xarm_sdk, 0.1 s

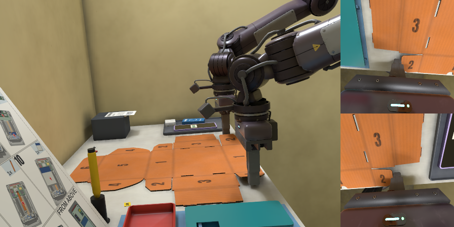R 272 -330 17, 0 0 -100, -1 -100 0, 0. L 275 21 18, 0 0 -100, -2 -100 0, 0. Base. Camera 417 639 278, 2 -98 -19, -100 0 -8
right.set_servo_cartesian([272.4, -330.4, 17.3, -180.0, -0.2, -0.6])
right.set_gripper_position(0)
left.set_servo_cartesian([275.4, 21.5, 17.7, 179.8, 0.0, -0.9])
left.set_gripper_position(0)
base.move(0.0, 0.0, 0.0)

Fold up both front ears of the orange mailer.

right.set_servo_cartesian([272.1, -322.2, 31.5, -180.0, -0.2, -0.6])
left.set_servo_cartesian([275.0, 14.5, 32.2, 179.9, 0.0, -0.9])
left.set_gripper_position(1)
base.move(0.0, -0.1, 0.0)
